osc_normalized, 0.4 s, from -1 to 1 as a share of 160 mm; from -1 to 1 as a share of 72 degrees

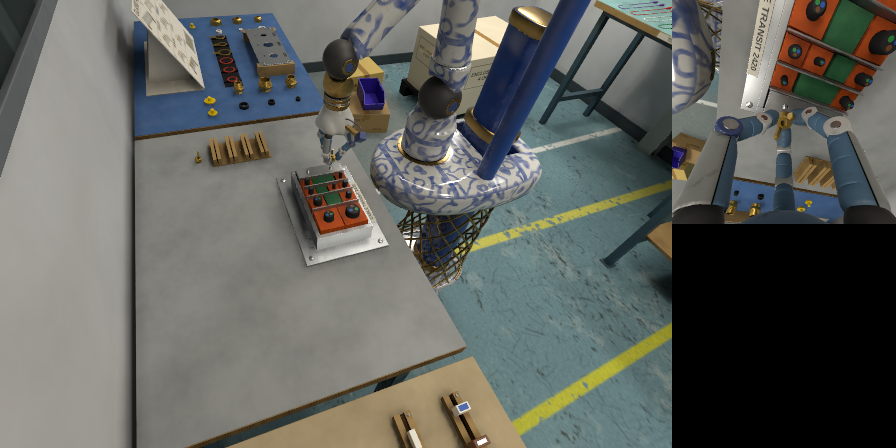R 373 43 110, 1 -1 -100, 98 -17 1, 12, tips 0 -15 146, 14 7 146, -10 6 145. Base. Camera 641 720 705, -26 -59 -77, -94 33 7

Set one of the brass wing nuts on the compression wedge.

[0.006, -0.015, -0.082, -0.004, 0.028, 0.062, 1.00, 0.000, 0.000, 0.000, 0.003, -0.005, -0.006, -0.007, 0.001, 0.003, 0.000, 0.000, 0.000]
